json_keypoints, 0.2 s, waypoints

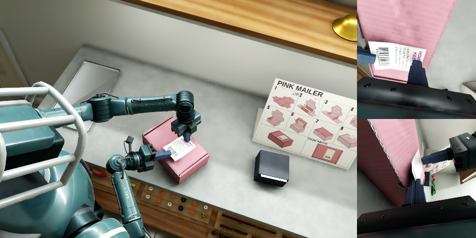R 459 -14 96, 91 -30 -30, 31 -1 95, 0. L 561 -13 102, -1 -19 -98, 100 -4 0, 0. Base. Camera 70 -401 1186, 41 37 -84, 75 -66 7
{"right": {"points": [350.1, 21.5, 131.2, 455.9, -14.1, 86.0, 462.1, -14.3, 105.2]}, "left": {"points": [562.0, 10.0, 219.9, 571.3, -13.8, 102.2, 551.3, -13.0, 102.2]}, "base": [0.0, 0.0, 0.000]}

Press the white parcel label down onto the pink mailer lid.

{"right": {"points": [348.9, 21.6, 129.6, 455.4, -14.0, 86.0, 461.4, -14.2, 105.5]}, "left": {"points": [561.8, 8.0, 207.3, 571.4, -15.9, 89.7, 551.4, -15.1, 89.6]}, "base": [0.0, -0.1, 0.000]}
